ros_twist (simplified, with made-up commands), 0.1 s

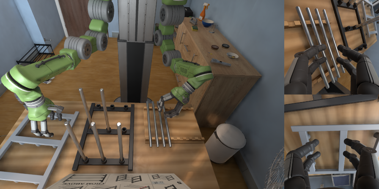R 640 -351 96, 0 0 -100, 100 -9 0, 61, tips 18 -39 147, 18 39 147, -18 39 147, -18 -39 147. L 537 148 87, 28 -63 -73, -32 -77 54, 27, tips 18 21 146, 18 -21 146, -18 -22 146, -18 21 146. Base. Camera 1008 -4 666, -71 6 -70, 2 100 6

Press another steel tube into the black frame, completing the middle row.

right_twist: {linear: {x: 0.000, y: 0.000, z: 0.000}, angular: {x: 0.00, y: 0.00, z: 0.00}}
right_gripper: {position: 0.062}
right_thumb: {thumb_x: 0.000, thumb_y: 0.000, thumb_z: 0.000}
right_index: {index_x: 0.000, index_y: 0.000, index_z: 0.000}
right_middle: {middle_x: 0.000, middle_y: 0.000, middle_z: 0.000}
right_ring: {ring_x: 0.000, ring_y: 0.000, ring_z: 0.000}
left_twist: {linear: {x: -0.030, y: 0.108, z: -0.033}, angular: {x: 0.25, y: 0.89, z: 0.22}}
left_gripper: {position: 0.027}
left_thumb: {thumb_x: 0.000, thumb_y: 0.000, thumb_z: 0.000}
left_index: {index_x: 0.000, index_y: 0.000, index_z: 0.000}
left_middle: {middle_x: 0.000, middle_y: 0.000, middle_z: 0.000}
left_ring: {ring_x: 0.000, ring_y: 0.000, ring_z: 0.000}
cmd_vel: {linear: {x: 0.000, y: 0.000}, angular: {z: 0.00}}
